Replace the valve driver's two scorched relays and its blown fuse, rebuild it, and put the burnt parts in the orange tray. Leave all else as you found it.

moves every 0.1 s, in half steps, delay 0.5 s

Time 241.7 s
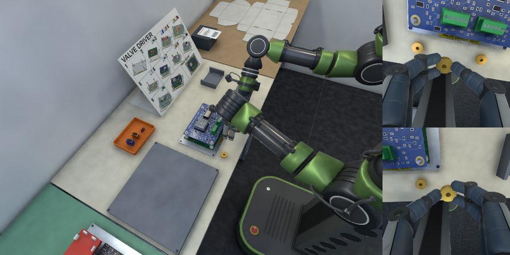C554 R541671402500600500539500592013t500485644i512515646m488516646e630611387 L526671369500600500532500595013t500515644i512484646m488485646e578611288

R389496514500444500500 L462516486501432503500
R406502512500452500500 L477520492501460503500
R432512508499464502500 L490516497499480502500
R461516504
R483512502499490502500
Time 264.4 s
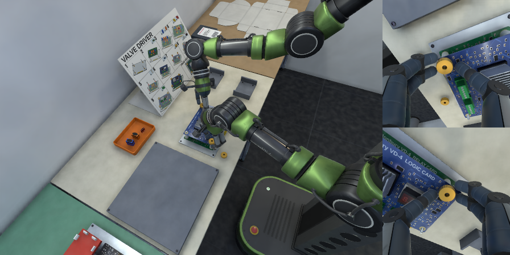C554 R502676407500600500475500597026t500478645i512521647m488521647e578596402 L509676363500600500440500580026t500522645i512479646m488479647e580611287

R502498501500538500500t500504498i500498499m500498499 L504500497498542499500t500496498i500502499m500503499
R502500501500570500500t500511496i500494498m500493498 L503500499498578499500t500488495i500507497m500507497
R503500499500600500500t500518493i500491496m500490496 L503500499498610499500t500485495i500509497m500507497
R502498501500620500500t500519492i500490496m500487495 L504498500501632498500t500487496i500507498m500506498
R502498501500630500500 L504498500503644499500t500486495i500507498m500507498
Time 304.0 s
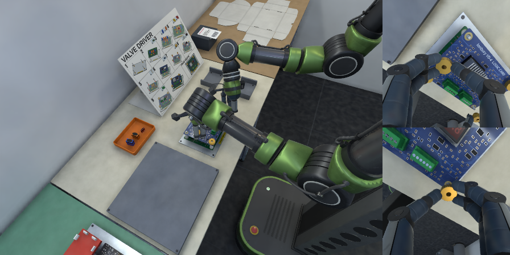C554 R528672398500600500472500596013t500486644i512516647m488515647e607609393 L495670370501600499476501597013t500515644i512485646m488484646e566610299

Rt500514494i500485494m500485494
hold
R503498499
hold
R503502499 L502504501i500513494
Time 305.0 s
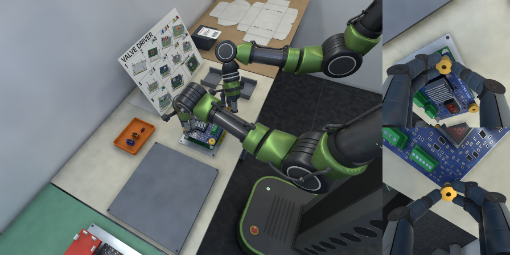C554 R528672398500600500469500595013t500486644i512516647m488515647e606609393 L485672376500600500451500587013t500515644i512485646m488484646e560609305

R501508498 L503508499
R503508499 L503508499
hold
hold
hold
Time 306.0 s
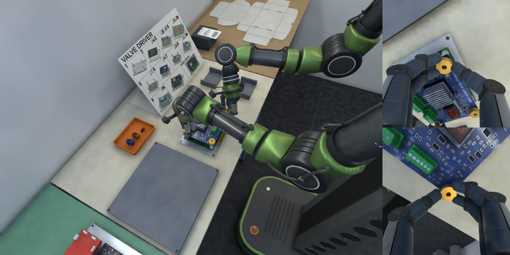C554 R529675398500600500469500595013t500486644i512516647m488515647e606609393 L485676376500600500451500587013t500515644i512485646m488485646e559608305

R502502501502538501500 L503502499500540500500
R500500500500574500500 L504502497500582500500
R499500502500608500500 L505502498500618500500
R499500502500626500500 L505502498502638501500
R500500500499634502500t500516494i500488495 L505502498503648499500
R500500500499638502500 L504502497503650499500
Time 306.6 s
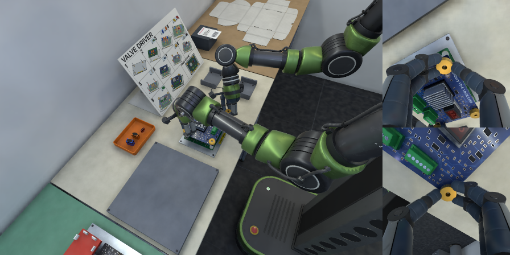C554 R528676398500600500471500596013t500485645i512516646m488514646e606609393 L485676376500600500452500588013t500515644i512485645m488485646e559608305

R502500501499638502500 L504502497501652498500
R501500503499638502500 L504502497501652498500
R502500501501634503500 L504500497499650497500i500511496
R502500501501630503500 L502500497499644497500
R500498500500604504500 L504500497497616496500
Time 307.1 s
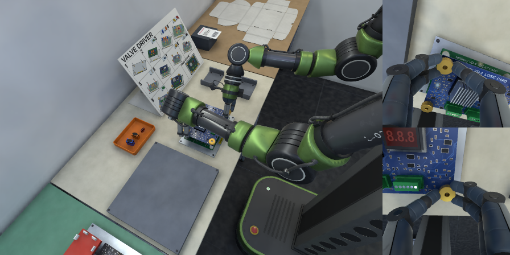C554 R528676398501600501543499590013t500484645i512514646m488513646e616611391 L485676376499600499530501595013t500516645i512486645m488486645e551606309

R500500500500566504500 L502500497497574496500
L503500499
hold
R500498500502504501500 L503500499500504500500
hold
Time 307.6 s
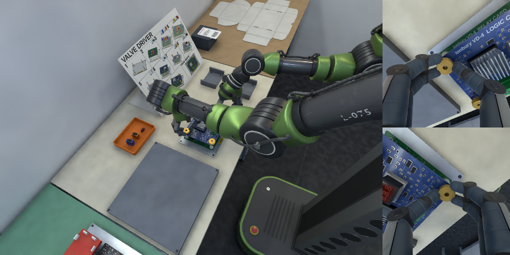C554 R528676398502600500598498522013t500483645i512514646m488513646e628611388 L486676375499600500597501526013t500516645i512486645m488486645e537597320

hold
Ri500489496m500488495 Lm500510497
R502498501500496500500t500508498i500495499m500494498 L503498499500496500500t500493498i500505499m500505499
R502496501500486500500t500499500i500499500m500499500 L503496499500486500500t500501500i500499500m500501500
R503490499501454498500t500498500i500501500m500501500 L500490500500454500500t500502500i500499500m500499500
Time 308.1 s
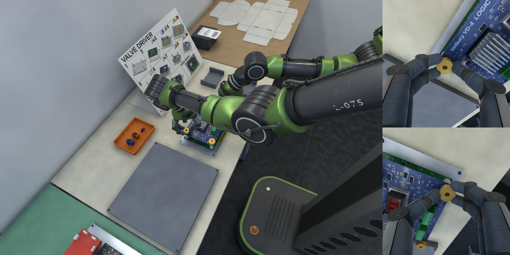C554 R528676398500600499600500501013t500484645i512515646m488513646e631611387 L486676375500600500600500503013t500516645i512486645m488486645e533592324

R503486499501418498500t500497500i500502500m500502500 L500486500500416500500t500503500i500498500m500498500
R503486499500384500500t500497499i500504499m500504499 L502486501500384500500t500502500i500498500m500498500
R503490499499364502500t500497499 L503490499500364500500m500498499
R502492497499354502500m500503499 L503494499500356500500
R500496496496352503500i500501500m500502500 L503496499502350501500
R499496497497350501500m500502500 L502498501502350501500t500501500i500498500m500499500
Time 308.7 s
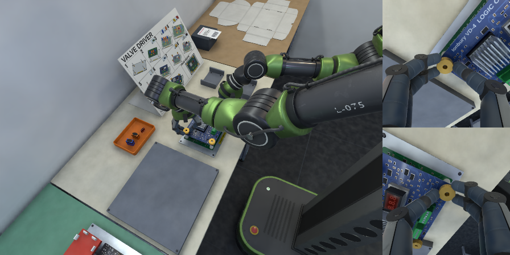C554 R528676398501600500599499513017t500481646i512516646m488515647e630611387 L486676375500600500599500516017t500518645i512484646m488484646e534594323

R499498497497350501500i500501501m500502501 L502498501502348501500t500502500m500498501
R501502498498352499500t500500501 L500504500503352502500i500498500
R504510497498358499500 L500510500503358502500m500498501
R504510497497390496500i500501500 L500512500505390503500i500498500
R504508497497432496500 L501506503504432505500t500501500
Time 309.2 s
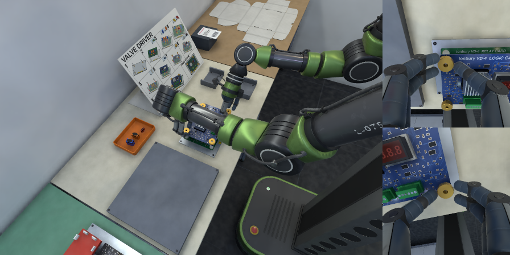C554 R528674398501600502550498587024t500478645i512520646m488519646e622611389 L485674375500600498547501588021t500520645i512482646m488482645e545603312

hold
L502500501m500499500
hold
hold
Rt500502500i500499500m500498500 L501500498498504499500t500499500m500501500
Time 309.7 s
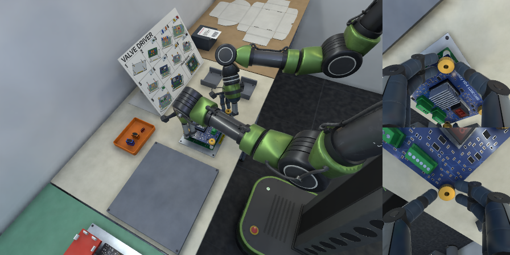C554 R528676398499600501462499592026t500478646i512521646m488521647e606609393 L485676375501600500458501591025t500522645i512480646m488480646e558608305

R501498498502504501500t500506500i500490500m500495500 L502500497498506499500t500491500i500509500m500510500
L502498497498508499500t500498500i500501500m500502500
R501498498502512501500t500506500i500495500m500495500 L504498497498514499500t500493498i500505499m500506498
R501498498500546500500t500500499i500501500m500495500 L504498497498546499500t500501500i500504501m500499500
R501500498500584500500t500503499i500497499m500499500 L503500499500584500500i500503501
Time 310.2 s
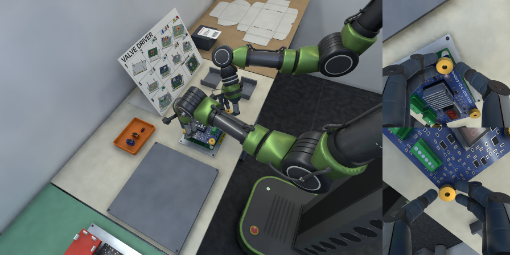C554 R528676398500600500454500589026t500478646i512521646m488521647e604608393 L485676376500600501450499587026t500522645i512479646m488479646e560608305

R500500500499618502500t500509497i500492498m500495498 L504500497500618500500i500498501
R500500500499638502500t500514495i500489496m500491496 L504498500502638501500t500492497i500502498m500505498
R500498500499646502500t500516494i500489496m500489495 L503496502503648499500t500486495i500508496m500510496
R500498500499650502500t500516493i500489495m500488495 L502496501503650499500t500482493i500511495m500513495
R502496501499650502500t500518492i500488495m500488495 L503496499501652498500i500510496m500509497
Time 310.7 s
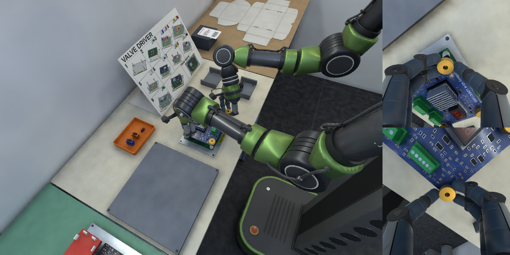C554 R528676398500600501466499594019t500481646i512517647m488517647e605608393 L485676375500600499463501593019t500519645i512484646m488483646e559608305

R502496501501648503500 L503496499501650498500i500511496m500509497
R502496501501642503500t500517493 L503494499501644498500
R502496501501634503500m500489496 L501494498499636497500
R500496500502606505500 L504496497499608497500
R501496498502566505500 L503494499498568499500
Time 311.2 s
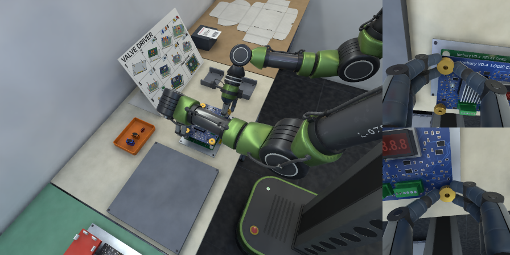C554 R528676398502600501555498583014t500484645i512514646m488515646e618611390 L486677375499600499553502585014t500517645i512485645m488487645e548604311

hold
hold
hold
hold
Rt500516493 Lt500487494m500510496
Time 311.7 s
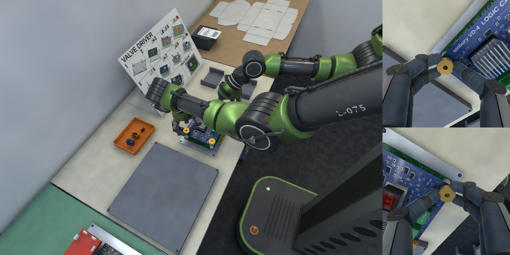C554 R528676398502600499600499509013t500484645i512514646m488515646e629611387 L486677375499600501599501511013t500516644i512485645m488486645e535595322

R503494499500496500500t500508497i500494498m500494498 L503494499500496500500t500494497i500505498m500505498
R503492499500486500500t500499500i500501500m500501500 L503492499500486500500t500501500i500499500m500499500
R503488499500454500500t500498500i500502500m500502500 L502488501500452500500t500502500i500498500m500498500
R504484497500418500500t500497500i500503500m500503500 L502484501499416502500t500503500i500498500m500498500
R504486497500386500500t500497500i500503500m500503500 L500486500499384502500i500498500m500498500
R502492497500366500500t500497500i500503500m500503500 L501490498500364500500
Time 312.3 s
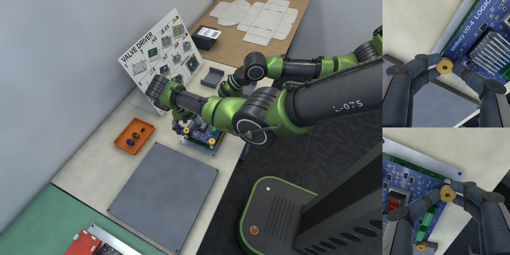C554 R528676398500600500600500501013t500484645i512514646m488515646e631611387 L486677375500600500600500502013t500516644i512485646m488486645e534593324

R499496497499356502500t500498499 L501496498503354499500t500501500
R498496499499350502500 L502496501503350499500
R498496499497348501500i500502500m500501500 L502498501502350501500i500499500m500498500
R501496498497348501500m500501500 L502498501502350501500t500502500i500498500
R503504499498352499500t500500501i500502500 L502504501502350501500t500502501m500498501
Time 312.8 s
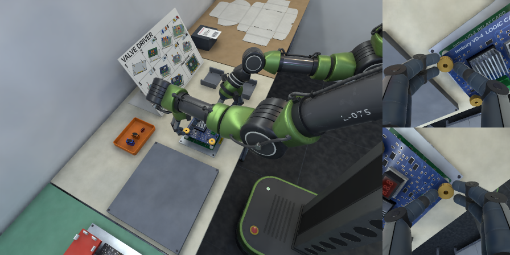C554 R528675398501600501590498544022t500479646i512518647m488518646e629611387 L486675375499600499589502545020t500519644i512482646m488483646e537597319

R505510498498356499500 L500510500503356502500
R505512498499390497500 L500512500503390504500m500499501
R504508497499434497500 L501508503504434505500m500499500
L501502503
R501500498499490497500 L502500501501490503500
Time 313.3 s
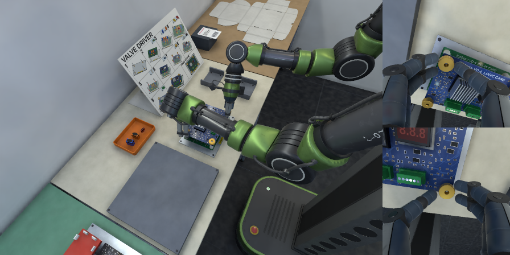C554 R528674398499600501511499599026t500478645i512520647m488521647e615610391 L485675375501600498508502600023t500521644i512480646m488481646e551606309

hold
hold
hold
R502500501502502501500t500503500i500497500m500498500 L501498498500502500500t500498500i500501501m500503500
R502500501502506501500t500506500i500495500m500495500 L502498497500504500500t500495500i500509501m500505500
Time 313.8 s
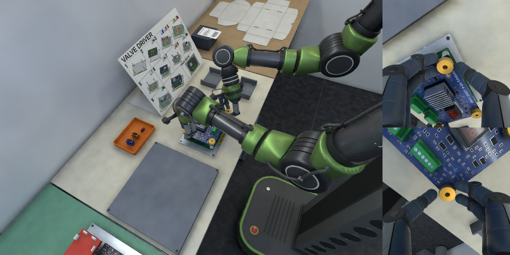C554 R528676398499600500454499589027t500478646i512521647m488521647e604608393 L485676376501600500452500588026t500522645i512479646m488479647e559608305

Ri500495500 L502498497500506500500m500505500
R502498501500514500500t500506500i500495500m500495500 L502498497500512500500t500495500i500506500m500505500
R500498500500546500500t500501500i500498500m500495500 L504498497500546500500t500501500i500501499m500505500
R500498500500586500500t500500499i500500499m500495500 L503498499500584500500t500499500i500503499m500502500
R500500500500618500500t500508497i500495498m500496498 L504498500500620500500t500492497i500508497m500504498
R500498500499636502500t500516494i500491497m500492497 L502498501502638501500t500485494i500512496m500508496
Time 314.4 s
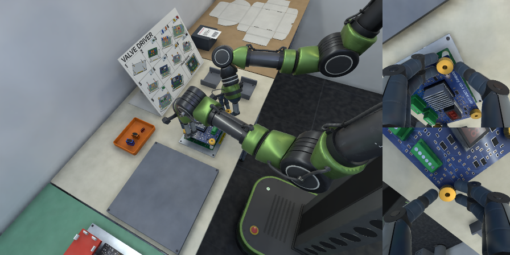C554 R528676398500600500454500589023t500480646i512519647m488519647e604608393 L485676376500600500452500588023t500521645i512481647m488481647e559608305

R501498498499644502500t500521491i500487495m500489495 L502498501503648499500t500480492i500514495m500511495
R500498500499648502500 L503496499503650499500t500482492
R499498502501650503500 L504496500501652498500
R501498503501650503500t500518492 L503496499501650498500t500483493i500513495
R501496503501644503500 L504496497499644497500
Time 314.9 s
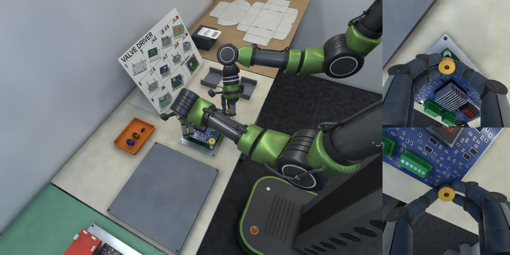C554 R528676398501600501490499599018t500481646i512516646m488515647e609609393 L485676375500600498486502599017t500520646i512486647m488486647e556607306

R501496503500636504500 L504494497499636497500
R499496502502606505500 L504494497499608497500
L505494498499568497500
R502496501503530504500
R502496501
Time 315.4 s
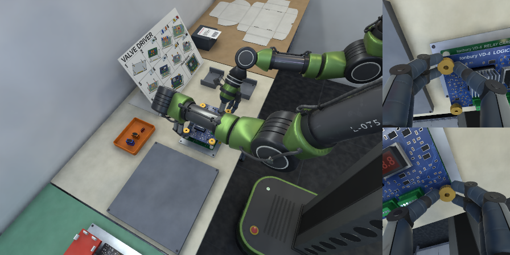C554 R528677398502600501578498563015t500483645i512515646m488514646e624611388 L485677375498600499576502565013t500517645i512487647m488487645e542601315

hold
hold
Rt500516494 Lt500486494
R502494501502496501500t500508497i500494498m500494498 L503494499500494500500t500493497i500507497m500505498
R502492501502486501500t500499500i500501500m500501500 L503492499500484500500t500501500i500500501m500500501
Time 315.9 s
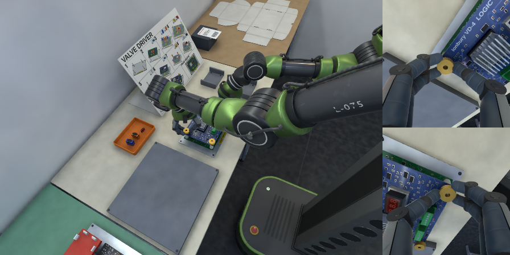C554 R528677398501600499600499502015t500484645i512516646m488515646e631611387 L486677375499600500600500504013t500517645i512486647m488487646e534593324

R503488499501452498500t500498500i500502500m500502500 L503488499500452500500t500502500i500499500m500499500
R504484500501416498500t500497500i500502500m500503500 L503484499500416500500t500503500i500498500m500498500
R503486499500384500500t500497500i500503500m500503500 L502486501500384500500t500504500i500497499m500497499
R501492498499364502500i500502500 L503490499500364500500i500497499m500497499
R499494497499356502500t500499499 L503494499500354500500
R499496497499350502500 L502496501502348501500t500500501i500496500m500497500
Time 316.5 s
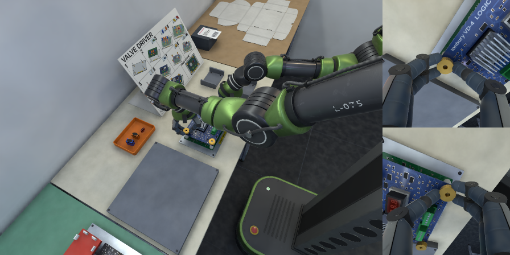C554 R528676398500600500600500502016t500483645i512517646m488515646e631611387 L486676375500600500600500504015t500517645i512485647m488485646e533593324

R499496497497350501500 L502498501503348499500i500497500
R501498498497350501500i500501500m500502500 L502498501503348502500t500500501m500498501
R503504499498352499500t500499501 L500504500503350502500t500501500
R503512499498356499500 L499510502503354504500
R504512497499390497500i500501500 L499510502504388505500
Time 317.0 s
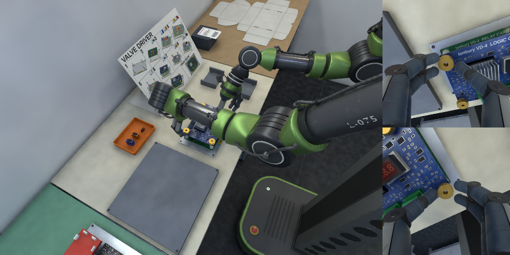C554 R528675398501600501574498568024t500479645i512520646m488519647e624611389 L486674375499600498572502569023t500522645i512481647m488482646e542601315

R504506497497432496500 L500506504504432505500
hold
hold
hold
hold
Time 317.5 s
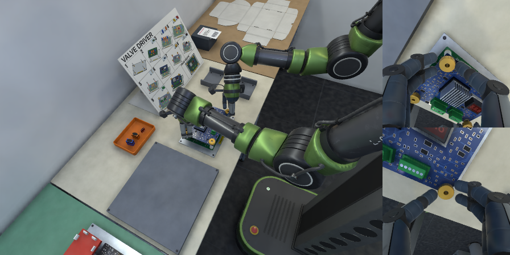C554 R528675398499600501482498598026t500478645i512521646m488521647e609609393 L485675375502600498479503598026t500522646i512478647m488479647e556607306

R501500498502502501500t500503500i500498500m500497500 L503498499500502500500t500497500i500503500m500503500
R501500498502504501500t500505500i500490500m500495500 L503498499500504500500t500495500i500506500m500505500
R501500498502506501500t500505500m500495500 L503498499500506500500t500495500m500505500
R501500498500512500500t500505500i500495500m500495500 L501498498500514500500t500495500i500506500m500505500
R501500498500546500500t500501500i500501500m500495500 L501498498500546500500t500500499i500506500m500505500
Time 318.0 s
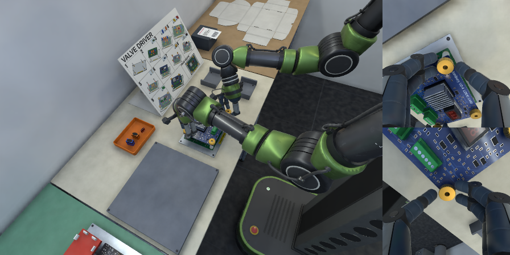C554 R528676398500600500454500589027t500478646i512521646m488521647e604608393 L485676376500600500451500587027t500523646i512478647m488479647e559608305

R501500498500584500500t500504499i500496499m500497499 L503500499500586500500t500496499i500503499m500502499
R501500498500618500500t500510496i500491497m500493497 L503500499500620500500t500489496i500508497m500506497
R500498500500638500500t500514494i500487496m500491496 L504498500503638499500t500482493i500511495m500510496
R500498500499646502500t500515493i500488495m500490496 L503496499503646499500t500482492i500513494m500511495
R500496500499650502500t500516493i500487495m500490496 L503496499503650499500t500482493m500511496
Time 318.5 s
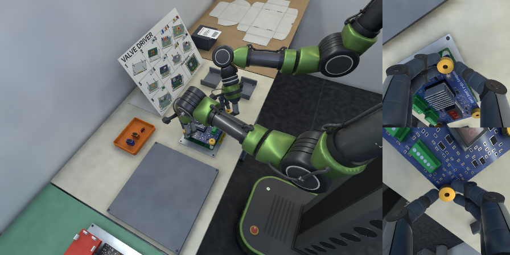C554 R528676398500600501457499590018t500481646i512515647m488517647e604608393 L485676376500600500454500589018t500519646i512483647m488483647e559608305

R500496500501650503500t500516493m500489496 L504496497501652498500t500483493i500512495
R500496500501650503500 L504496497501652498500
R500496500501644503500 L504496497499646497500
R500496500500636504500 L504494497499636497500
R500496500502606505500 L504494497499606497500
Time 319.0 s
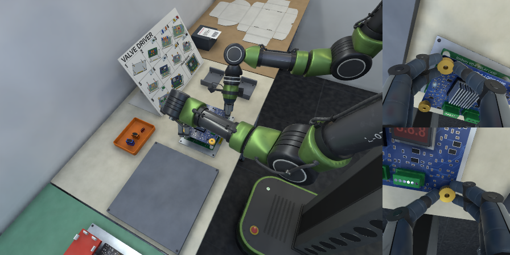C554 R528677398501600501528498596014t500483645i512513646m488514646e615610391 L485677375499600499525501597013t500517645i512486646m488487646e551606309

L504494497499568497500
R501494498502530505500
Rt500513495i500489496m500492497
Rt500511496i500491496m500493497
hold
